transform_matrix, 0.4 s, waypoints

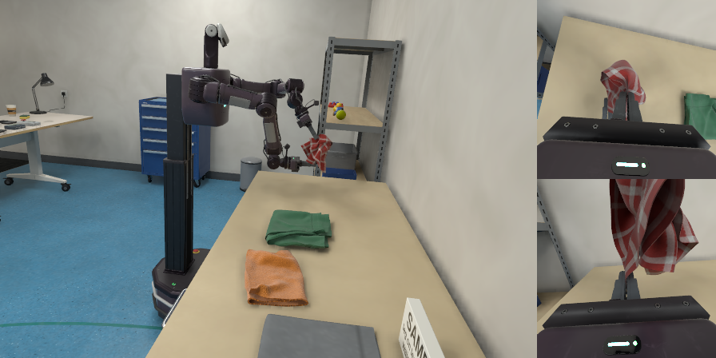R 605 31 940, 100 6 1, 6 -100 0, 2. L 601 1 1089, 58 -14 -80, -2 -99 16, 3. Base. Camera 584 -1842 1417, -11 95 -29, 99 13 6
right matrix: -0.009 0.063 0.998 0.605 -0.002 -0.998 0.063 0.031 1.000 -0.001 0.009 0.940; gripper: 0.002
left matrix: 0.815 -0.016 0.579 0.601 0.077 -0.988 -0.136 0.001 0.574 0.156 -0.804 1.089; gripper: 0.003
base: 0.000 0.000 0.000

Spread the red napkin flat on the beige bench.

right matrix: -0.012 0.064 0.998 0.605 -0.001 -0.998 0.064 0.032 1.000 0.000 0.012 0.940; gripper: 0.000
left matrix: 0.815 -0.015 0.579 0.602 0.076 -0.988 -0.133 0.032 0.575 0.153 -0.804 1.087; gripper: 0.006
